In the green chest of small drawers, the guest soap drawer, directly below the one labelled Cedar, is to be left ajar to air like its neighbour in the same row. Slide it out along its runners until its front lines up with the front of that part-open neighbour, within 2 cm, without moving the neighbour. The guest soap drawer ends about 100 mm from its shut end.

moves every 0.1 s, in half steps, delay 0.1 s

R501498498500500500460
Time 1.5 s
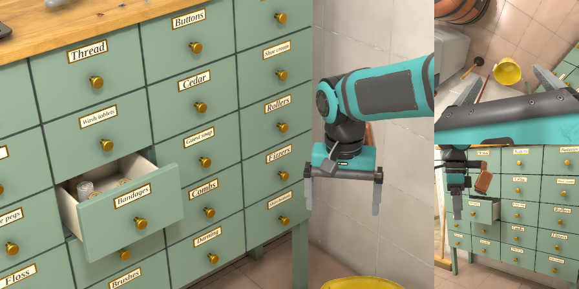C531 R544700528500600500402500522110

R498498503503498502460
R494502510508496503460
R486506519515494502466
R479510530521490504500
R473516540529488506500
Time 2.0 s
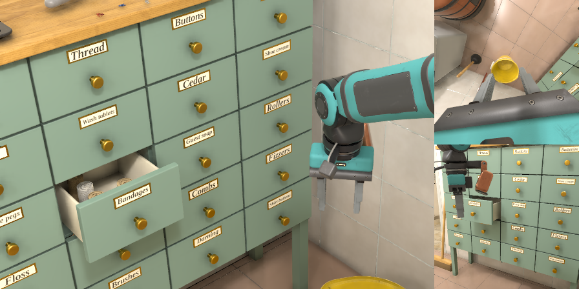C531 R542701530499600505402498519053

R468520551535484508500
R463522557541482509500
R458522561543480510500
R457522563543480510500
R457522563541480509500
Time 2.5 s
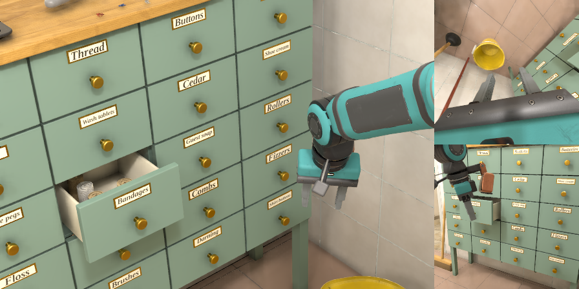C531 R534706543490594533401489503053

R456524564542480507500
R456524564542478507500
R453524565543478510500
R453522565543478510500
R453524565543480510500
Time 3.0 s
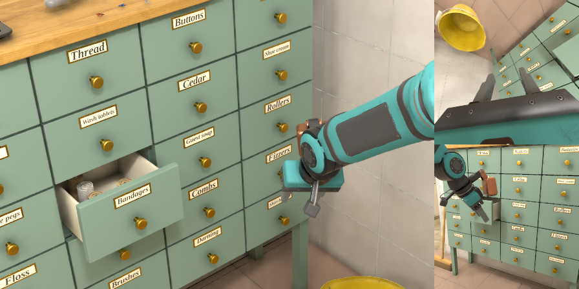C531 R525711556480581555402485486053

R453524565543480510500
R450524566543480510500
R448524564543480510500
R449522563543480510500
R449522563542480512500
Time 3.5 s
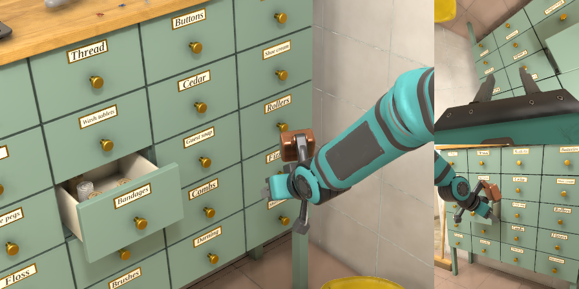C531 R513718572464557574407487465053

R452522562542480512500
R450520561541482514500
R450520561541482514500
R449518563543484515500
R446520568543484515500
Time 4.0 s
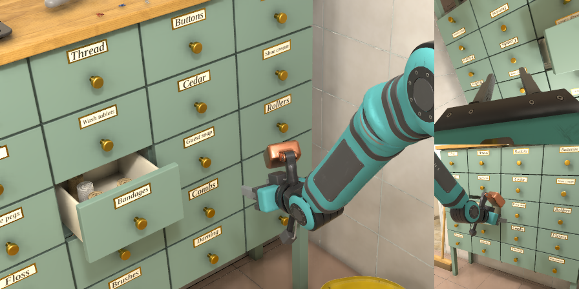C531 R503722584451532581413492451053

R442522575543484515500
R440520578538486514500
R442522575530488512500
R451518564520492510500
R461512551513494506500
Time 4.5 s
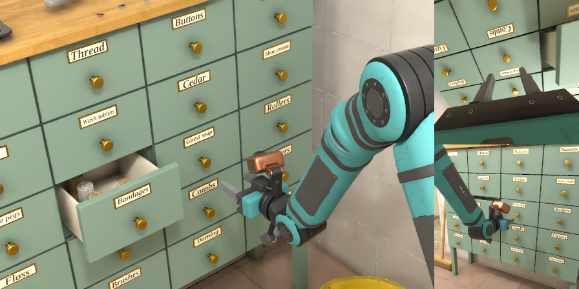C531 R491727600441505581419499441053

R475506534
hold
R497498505502500501500
hold
hold
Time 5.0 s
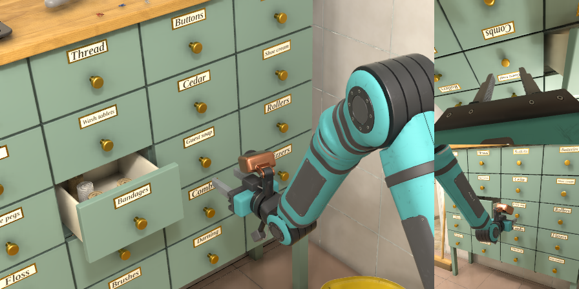C531 R487729606440500580420500440053

hold
hold
hold
R502492497
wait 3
R499496502
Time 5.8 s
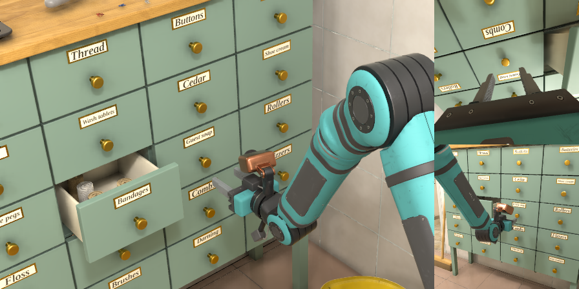C531 R487729606440500580420500440053

R489496514
R475498534
R458498556
R446498572502498501500
R446494572
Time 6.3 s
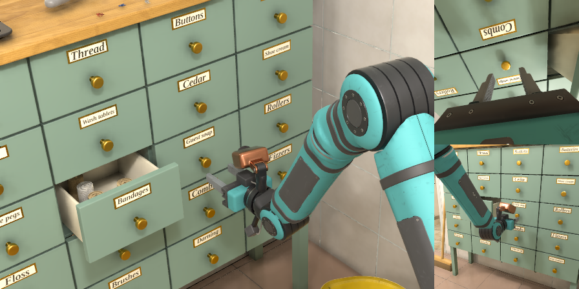C531 R482729613440500580420500440053

R454496563
R468494544
R480496528500500500500
hold
hold
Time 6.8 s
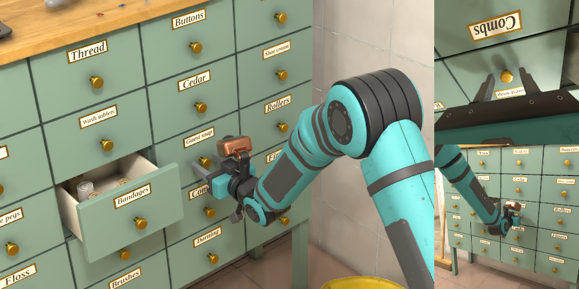C531 R474729624439500579421500439053

R500496500
R500496500500500500460
R501496498500500500460
R501496498500500500461
hold
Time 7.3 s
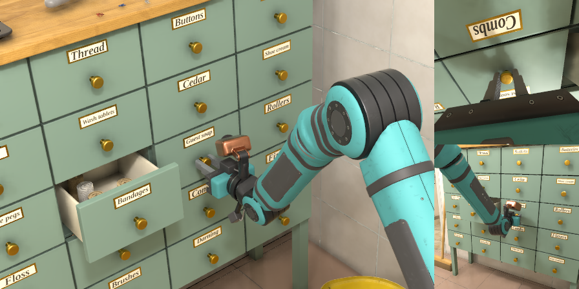C531 R474729625439500579421500439025

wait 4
R507496493
R512496484
R522496471
R532496459
R540496450
R545496443
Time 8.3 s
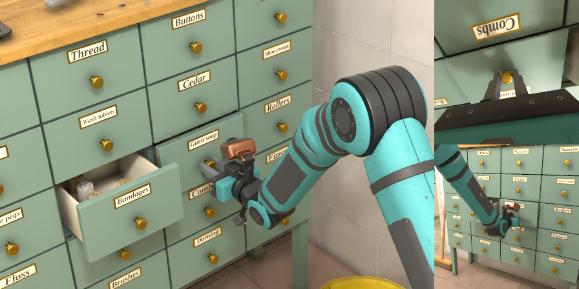C531 R477729620439500579421500439025

R551496437
R551496437
R545496443
R538496453
R528496466
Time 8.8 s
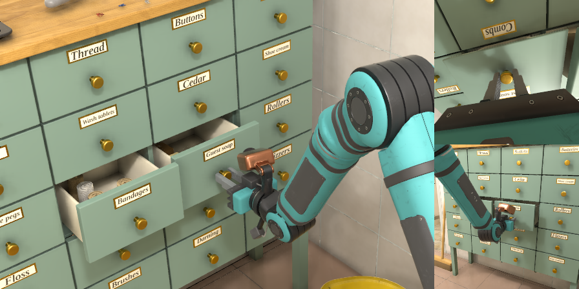C531 R487729608439500579421500439025

R520496475
hold
hold
hold
hold
R502496497500500500527
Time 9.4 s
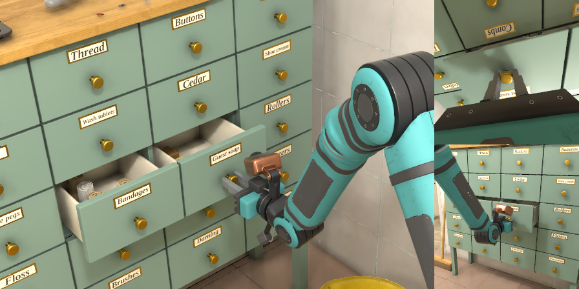C531 R490729604439500579421500439025

hold
hold
hold
R504498493
R516498482
R528496466
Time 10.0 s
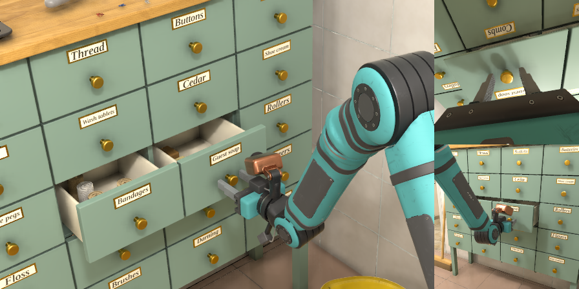C531 R490729604439500579421500439052

R540494450
R543496446
R540498450
R529498464
hold
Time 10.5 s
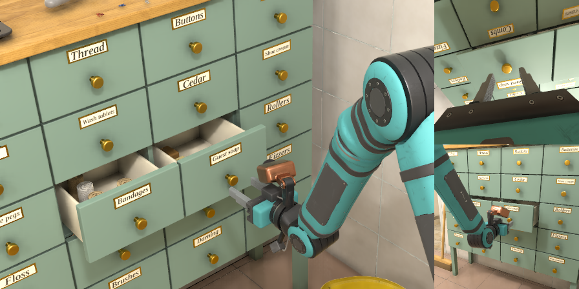C531 R497729595439500579421500439052

R505496491
hold
R501496498
hold
hold
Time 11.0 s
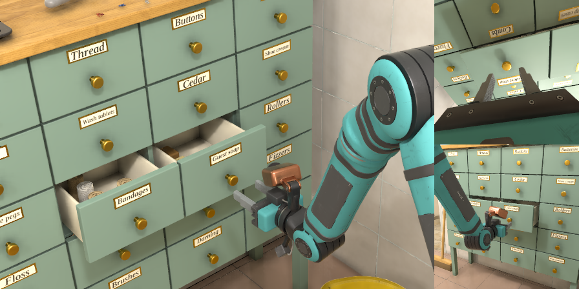C531 R499729592439500579421500439052

hold
hold
hold
hold
hold
